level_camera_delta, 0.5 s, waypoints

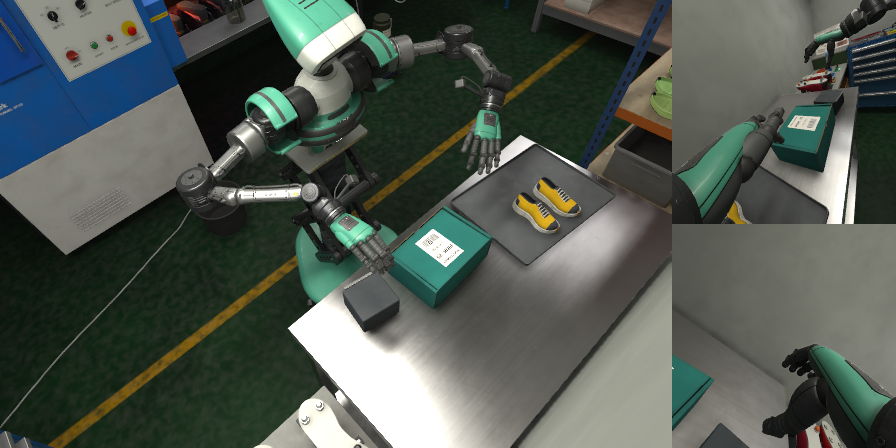R 11 912 577, 37 84 -40, 57 -54 -61, 80, tips 15 -1 124, 21 94 126, 4 94 125, -13 95 121, -27 92 108. L 297 944 935, -31 93 -21, 7 24 97, 6, tips 55 -104 74, 18 -97 127, 4 -153 102, -18 -145 98, -40 -123 85. Base. Camera 2065, -8 79 60, 100 10 0

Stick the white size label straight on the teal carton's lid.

done
